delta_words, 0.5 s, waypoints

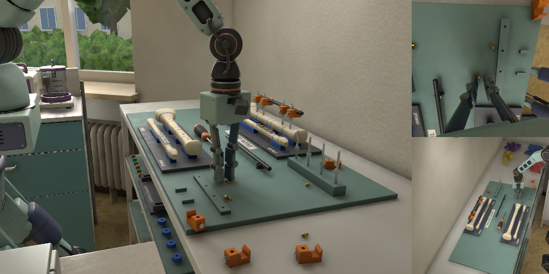R 40 321 779, 0 100 0, -82 0 -57, 17. Base. Camera 357, 0 29 96, 100 0 0

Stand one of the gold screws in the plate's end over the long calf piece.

R down 2 B500500500
